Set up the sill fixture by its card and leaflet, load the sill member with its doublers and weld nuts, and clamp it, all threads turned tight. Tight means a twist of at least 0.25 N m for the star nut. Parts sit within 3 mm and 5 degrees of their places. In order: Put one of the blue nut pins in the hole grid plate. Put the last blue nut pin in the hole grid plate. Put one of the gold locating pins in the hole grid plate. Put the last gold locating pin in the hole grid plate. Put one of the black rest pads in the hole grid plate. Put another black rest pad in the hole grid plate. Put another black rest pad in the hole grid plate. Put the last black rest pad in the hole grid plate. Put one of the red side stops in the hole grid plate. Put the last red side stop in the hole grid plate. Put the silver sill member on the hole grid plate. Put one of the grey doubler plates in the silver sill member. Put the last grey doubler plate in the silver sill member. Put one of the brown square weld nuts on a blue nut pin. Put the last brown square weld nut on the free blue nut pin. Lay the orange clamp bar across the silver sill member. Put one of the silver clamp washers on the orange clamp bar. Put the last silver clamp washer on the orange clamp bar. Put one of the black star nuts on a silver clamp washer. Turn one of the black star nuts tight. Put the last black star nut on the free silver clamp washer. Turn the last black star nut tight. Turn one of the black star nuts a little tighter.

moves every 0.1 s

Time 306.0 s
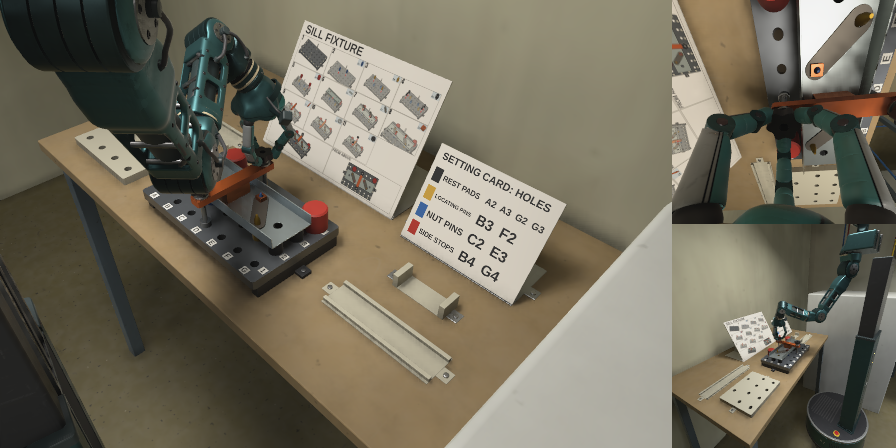C542 R469657483500600500401500483029t500478652i519511652m480511652e450616416

Rt500498500m499501500
R500499499t500498500i501501500m499501500
R500499499t500498500i501501500m499501500
R500499500t500495500i505503500m495503500
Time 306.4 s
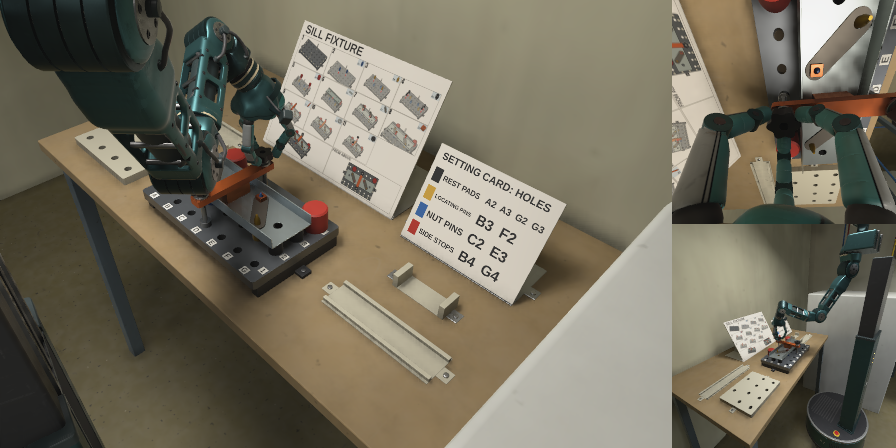C542 R468657483500600500401500483034t500475652i521512652m478513652e450616416

R500497500t500494500i505503500m494503500
R501489500i505503500
R502479501
R506468504
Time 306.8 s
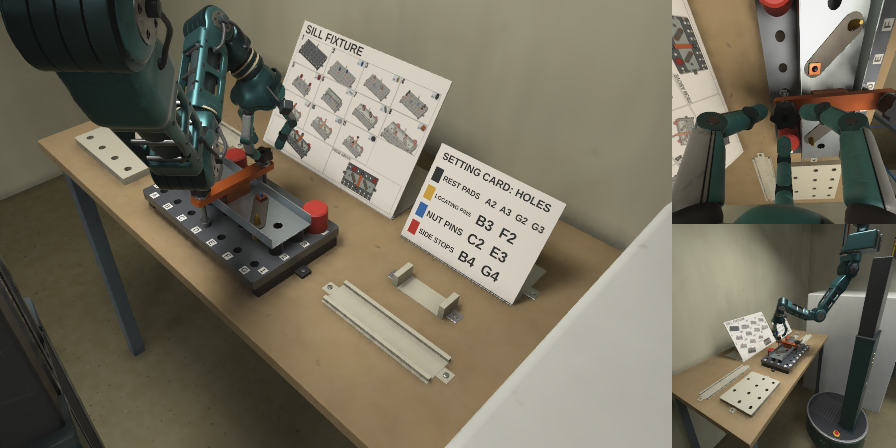C542 R469650483500600500401500483045t500469652i526515652m473516652e450616417

R510462508
R514460511
R515462511
R513469509
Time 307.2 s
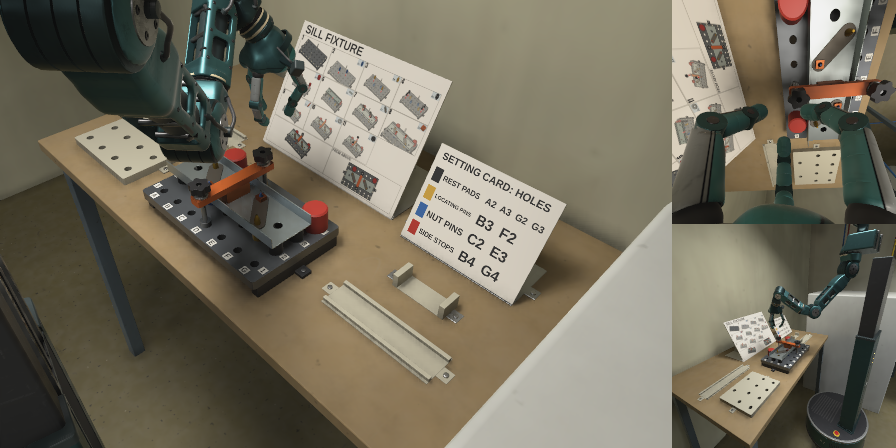C542 R475634488500600500401500483046t500469652i527515652m473516652e453609426

R509478507
R505488503
R502496501
hold
hold
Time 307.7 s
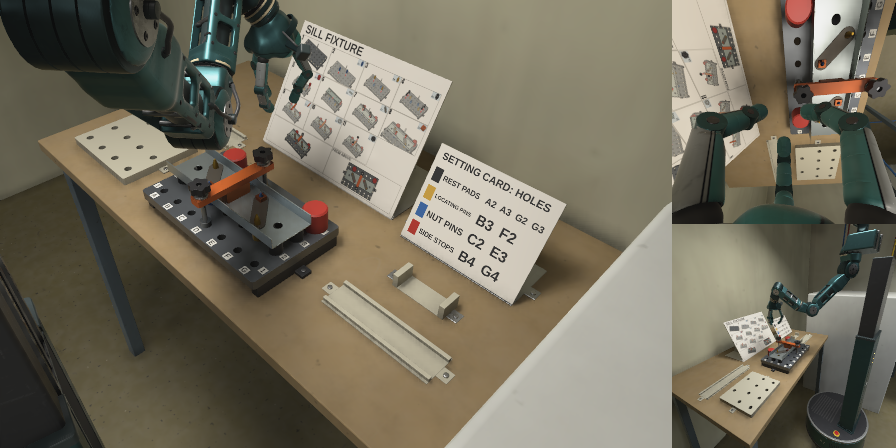C542 R477630489500600500401501483046t500469652i527515652m473516652e454606429

hold
hold
R500500500
R500500500500500501500
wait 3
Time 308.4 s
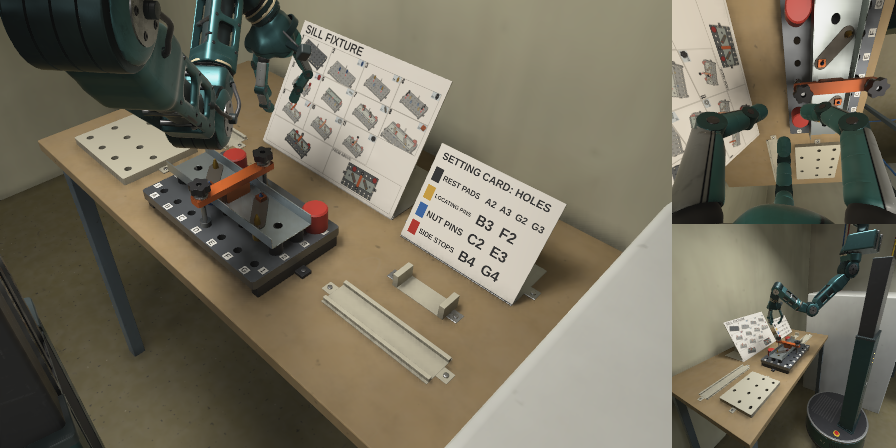C542 R477630489500600500401500483046t500469652i527515652m473516652e454606429

hold
hold
hold
hold
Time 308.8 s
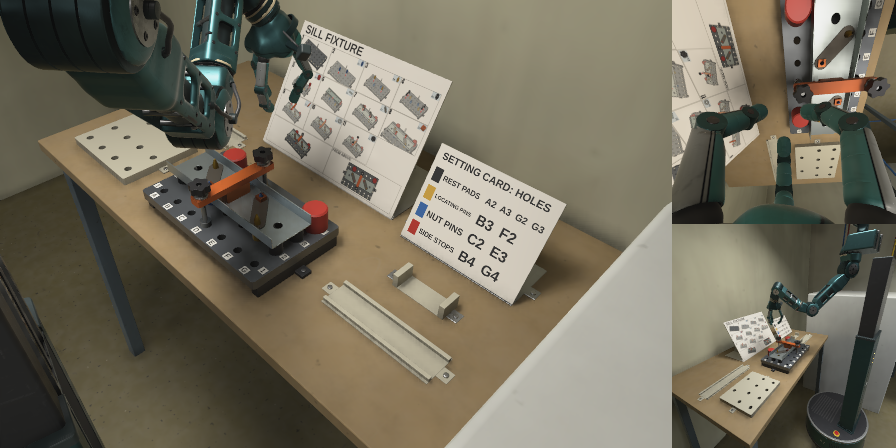C542 R477630489500600500401500483046t500469652i527515652m473516652e454606429

hold
hold
hold
hold
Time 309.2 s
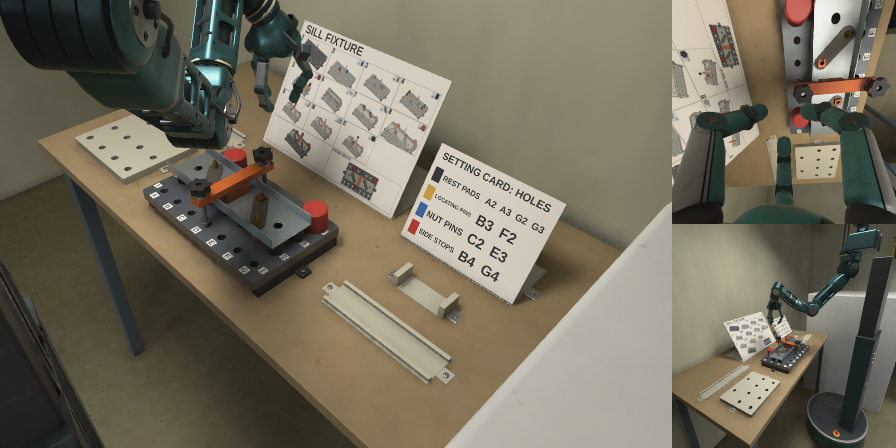C542 R477630489500600500401500483046t500469652i527515652m473516652e454606429

done
